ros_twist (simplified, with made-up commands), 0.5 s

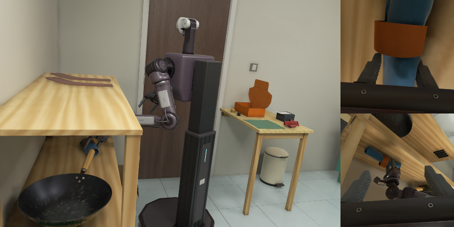R 305 86 967, -3 71 -70, -92 -30 -27, 88. L 287 504 778, 23 42 -88, -25 -85 -47, 51. Base. Camera -1060 1256 1409, 67 -70 -25, -70 -71 9

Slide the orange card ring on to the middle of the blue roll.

right_twist: {linear: {x: 0.000, y: -0.001, z: 0.000}, angular: {x: 0.00, y: 0.00, z: 0.00}}
right_gripper: {position: 0.088}
left_twist: {linear: {x: -0.063, y: -0.044, z: 0.114}, angular: {x: 0.06, y: 0.03, z: 0.02}}
left_gripper: {position: 0.052}
cmd_vel: {linear: {x: 0.000, y: 0.000}, angular: {z: 0.000}}
